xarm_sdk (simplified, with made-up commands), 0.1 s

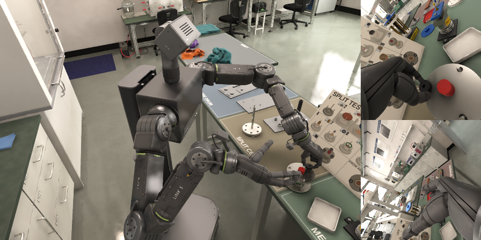R 476 -273 409, 69 73 5, 71 -65 -27, 81, tips 13 -10 103, 18 89 104, 3 90 105, -11 90 102, -24 88 86. L 609 45 92, 1 0 -100, -100 9 -1, 12, tips 11 -22 104, 13 -54 105, 5 -38 58, -8 -35 51, -18 -34 47. Base. Camera 434 -729 852, -36 72 -60, 92 39 -8
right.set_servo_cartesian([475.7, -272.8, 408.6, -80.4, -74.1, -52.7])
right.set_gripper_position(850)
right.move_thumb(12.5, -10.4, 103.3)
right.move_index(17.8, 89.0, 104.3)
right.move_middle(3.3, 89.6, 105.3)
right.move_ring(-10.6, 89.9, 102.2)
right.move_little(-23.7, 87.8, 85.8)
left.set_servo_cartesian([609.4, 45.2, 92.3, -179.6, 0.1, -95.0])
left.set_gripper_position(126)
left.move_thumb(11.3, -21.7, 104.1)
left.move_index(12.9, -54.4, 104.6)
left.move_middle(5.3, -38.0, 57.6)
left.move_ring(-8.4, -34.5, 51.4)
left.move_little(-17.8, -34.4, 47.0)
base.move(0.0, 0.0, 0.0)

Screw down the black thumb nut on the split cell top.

right.set_servo_cartesian([475.7, -272.6, 408.6, -80.3, -74.2, -52.7])
left.set_servo_cartesian([609.4, 45.2, 92.6, -179.6, 0.1, -95.0])
left.set_gripper_position(0)
left.move_thumb(9.2, -38.3, 101.1)
left.move_index(16.4, -40.5, 100.6)
left.move_middle(5.3, -38.1, 57.7)
left.move_ring(-8.5, -34.5, 50.9)
left.move_little(-17.4, -34.4, 47.2)
base.move(-0.1, 0.1, 0.0)
